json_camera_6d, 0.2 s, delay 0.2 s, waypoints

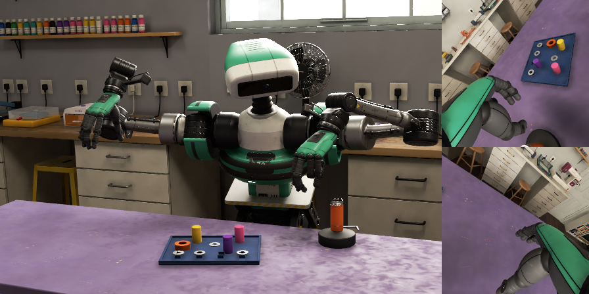R -324 -17 1918, 3 98 19, -55 18 -82, 96, tips 15 -12 123, 21 106 124, 4 106 125, -13 107 122, -28 104 102. L 218 93 1679, 3 98 20, 76 -15 63, 38, tips 15 -20 124, 24 -73 126, 6 -73 125, -10 -40 66, -22 -39 59. Base. Camera 1401, -3 -98 -19
{"right": {"position": [-0.324, -0.017, 1.918], "rotation": [0.836, 0.077, -0.543, -0.548, 0.181, -0.817], "gripper": 0.096, "thumb": [0.015, -0.012, 0.123], "index": [0.021, 0.106, 0.124], "middle": [0.004, 0.106, 0.125], "ring": [-0.013, 0.107, 0.122], "little": [-0.028, 0.104, 0.102]}, "left": {"position": [0.218, 0.093, 1.679], "rotation": [-0.646, -0.131, 0.752, 0.763, -0.151, 0.629], "gripper": 0.038, "thumb": [0.015, -0.020, 0.124], "index": [0.024, -0.073, 0.126], "middle": [0.006, -0.073, 0.125], "ring": [-0.010, -0.040, 0.066], "little": [-0.022, -0.039, 0.059]}, "base": [0.000, 0.000, 0.000]}

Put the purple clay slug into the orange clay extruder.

{"right": {"position": [-0.324, -0.018, 1.918], "rotation": [0.836, 0.081, -0.543, -0.548, 0.185, -0.816], "gripper": 0.096, "thumb": [0.015, -0.012, 0.123], "index": [0.021, 0.106, 0.124], "middle": [0.004, 0.106, 0.125], "ring": [-0.013, 0.107, 0.122], "little": [-0.028, 0.104, 0.102]}, "left": {"position": [0.172, 0.104, 1.671], "rotation": [-0.647, -0.130, 0.751, 0.762, -0.146, 0.631], "gripper": 0.038, "thumb": [0.015, -0.020, 0.124], "index": [0.024, -0.074, 0.126], "middle": [0.006, -0.073, 0.125], "ring": [-0.010, -0.040, 0.065], "little": [-0.021, -0.039, 0.059]}, "base": [0.000, 0.000, 0.000]}
